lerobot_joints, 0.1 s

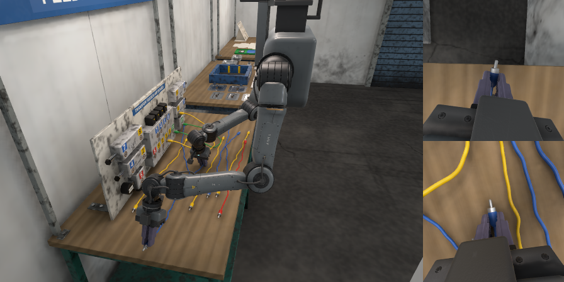R joints 15 0 -52 77 0 -105 146, 370 -27 17, -5 -37 -93, -99 14 0, 14. L joints -1 23 16 88 -11 -83 77, 424 563 69, 6 39 -92, 99 -15 0, 14. Torso joints 592. Base. Camera 38 1191 871, 20 -85 -49, -98 -22 -2
{"right_j1.pos": 15.1, "right_j2.pos": 0.0, "right_j3.pos": -52.0, "right_j4.pos": 77.0, "right_j5.pos": 0.4, "right_j6.pos": -105.3, "right_j7.pos": 146.5, "right_grip.pos": 15, "left_j1.pos": -1.2, "left_j2.pos": 22.8, "left_j3.pos": 16.4, "left_j4.pos": 87.9, "left_j5.pos": -10.7, "left_j6.pos": -83.5, "left_j7.pos": 76.7, "left_grip.pos": 15, "t1.pos": 591.8, "forward.pos": 0.0, "left.pos": 0.0, "turn_left.pos": 0.0}

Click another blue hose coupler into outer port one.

{"right_j1.pos": 15.1, "right_j2.pos": 0.0, "right_j3.pos": -52.0, "right_j4.pos": 77.0, "right_j5.pos": 0.4, "right_j6.pos": -105.3, "right_j7.pos": 146.5, "right_grip.pos": 0, "left_j1.pos": -1.2, "left_j2.pos": 22.7, "left_j3.pos": 16.4, "left_j4.pos": 87.9, "left_j5.pos": -10.8, "left_j6.pos": -83.5, "left_j7.pos": 76.7, "left_grip.pos": 0, "t1.pos": 591.8, "forward.pos": 0.0, "left.pos": -0.1, "turn_left.pos": 0.0}
